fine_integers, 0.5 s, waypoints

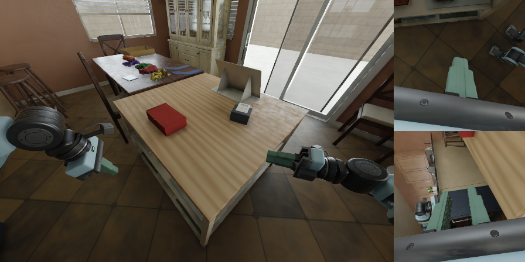R 477 -249 196, 44 87 -20, 5 -25 -97, 26. L 431 268 185, 12 -23 -96, -92 -39 -2, 0. Base. Head 0 42. Camera 205 1 558, 74 0 -67, 0 -100 0
47664,-24895,19562,-17728,2825,-4472,2580,43104,26848,18470,24956,-16512,3537,0,0,0,0,10,7333

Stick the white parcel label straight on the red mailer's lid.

47657,-25012,19527,-17717,2825,-4472,2580,43054,26778,18516,24963,-16519,3533,0,253,-1837,222,-8,7337
